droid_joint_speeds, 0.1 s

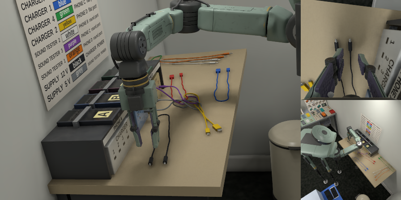R joints -28 98 -86 101 99 -93 -11, 316 497 865, 0 0 -100, 63 78 0, 32. Torso joints 619. Base. Camera -564 892 1360, 83 -40 -38, -49 -86 -17

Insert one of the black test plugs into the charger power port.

[0.04, -0.15, -0.10, 0.09, -0.17, 0.12, -0.02, 0.83, 0.000, 0.000, 0.000, 0.00]
